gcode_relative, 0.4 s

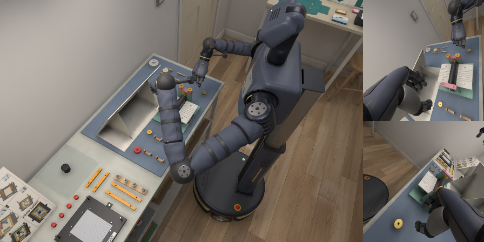R 343 -220 123, 1 0 -100, 15 99 0, 20, tips 15 22 124, 15 72 125, 6 43 74, -10 40 66, -21 39 59. L 461 120 342, 0 0 -100, -50 87 0, 34, tips 15 -23 125, 21 -72 125, 4 -71 126, -12 -72 122, -27 -74 109. Base. Camera 234 812 1194, 12 -56 -82, -97 -25 4

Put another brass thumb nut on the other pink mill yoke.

T1 G91 G1 X-20.9 Y-16.8 Z-59.6 A0.3 B0.1 C8.8 S19.8
T2 G91 G1 X0.0 Y0.0 Z0.0 A0.0 B0.0 C0.0 S34.1
